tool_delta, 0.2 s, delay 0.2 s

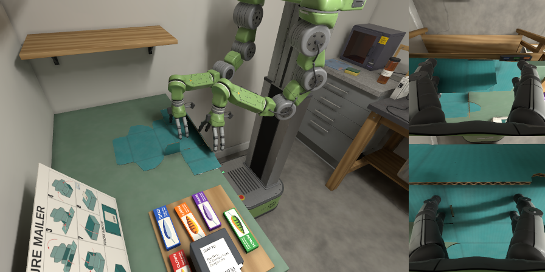R -107 716 931, 0 100 0, 43 0 -90, 126, tips 19 -74 147, 18 75 146, -18 75 146, -18 -74 146. L 58 678 802, -15 98 -13, 43 -5 -90, 126, tips 18 81 143, 18 -80 143, -18 -83 141, -18 81 143. Base. Camera 1550, 3 64 77, 100 -4 0

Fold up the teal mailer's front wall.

R504499510499501499493t500503501i500496502m500497501r500504501 L544543495497501499496t500487503i500509503m500514505r500491503 B500500500
